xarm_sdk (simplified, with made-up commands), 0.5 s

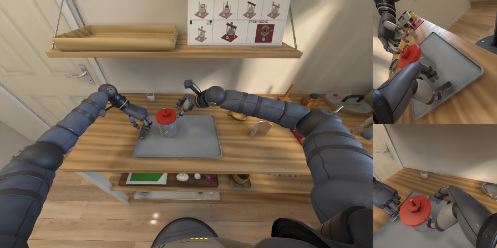R 599 -44 155, 3 62 -78, 100 -7 -2, 50, tips 15 14 124, 24 80 125, 6 79 125, -10 40 66, -21 39 60. L 595 153 69, -1 0 -100, 25 97 -1, 32, tips 15 -23 125, 24 -70 126, 6 -70 125, -10 -40 66, -21 -39 60. Camera 130 -12 555, 68 -10 -72, -15 -99 0
right.set_servo_cartesian([599.4, -44.0, 155.2, -178.3, -38.5, 84.9])
right.set_gripper_position(446)
right.move_thumb(15.0, 14.0, 124.0)
right.move_index(23.7, 79.6, 125.4)
right.move_middle(6.5, 79.1, 125.0)
right.move_ring(-10.0, 39.9, 65.8)
right.move_little(-21.1, 38.7, 60.1)
left.set_servo_cartesian([594.9, 152.9, 68.5, -179.7, -0.6, 165.3])
left.set_gripper_position(284)
left.move_thumb(15.2, -23.2, 124.6)
left.move_index(23.9, -70.5, 125.6)
left.move_middle(6.4, -70.0, 125.4)
left.move_ring(-10.1, -40.3, 66.2)
left.move_little(-21.5, -39.2, 59.9)

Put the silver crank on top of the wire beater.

right.set_servo_cartesian([598.1, -74.4, 130.5, -178.6, -58.7, 88.3])
right.set_gripper_position(444)
right.move_thumb(15.1, 13.7, 124.1)
right.move_middle(6.4, 79.0, 124.9)
right.move_ring(-10.0, 40.0, 66.0)
right.move_little(-20.8, 38.7, 60.0)
left.set_servo_cartesian([594.1, 153.7, 66.6, -180.3, -0.2, 164.3])
left.move_thumb(15.4, -22.9, 124.6)
left.move_index(24.0, -70.4, 125.7)
left.move_middle(6.3, -69.4, 124.7)
left.move_ring(-10.2, -39.9, 66.1)
left.move_little(-21.2, -39.5, 59.7)
